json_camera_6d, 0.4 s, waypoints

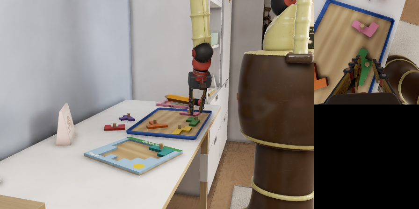R 177 18 1445, -2 82 57, 100 -2 7, 30. Camera 400, -1 -98 -22
{"arm": {"position": [0.177, 0.018, 1.445], "rotation": [-0.074, -0.567, 0.821, 0.997, -0.024, 0.073], "gripper": 0.030}}

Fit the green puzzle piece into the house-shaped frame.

{"arm": {"position": [0.179, 0.044, 1.455], "rotation": [-0.064, -0.569, 0.820, 0.998, -0.015, 0.067], "gripper": 0.030}}
